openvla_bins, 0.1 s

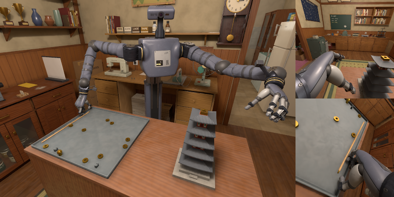R -470 102 1127, 11 77 63, -37 62 -70, 35, tips 15 13 111, 15 82 112, 6 44 74, -10 40 66, -21 39 60. L 423 47 563, -66 74 11, -1 -16 99, 96, tips 15 12 123, 21 -106 124, 4 -106 125, -13 -107 122, -28 -104 102. Base. Camera 580, -1 -91 -42

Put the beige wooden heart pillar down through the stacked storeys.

132 129 126 128 128 128 93 128 128 128 128 128 128 128 128 128 128 128 128 128 128 128 128 128 128 128 128 128 255 128 128 128 128 128 128 128 128 128 128 128 128 128 128 128 128 128 128
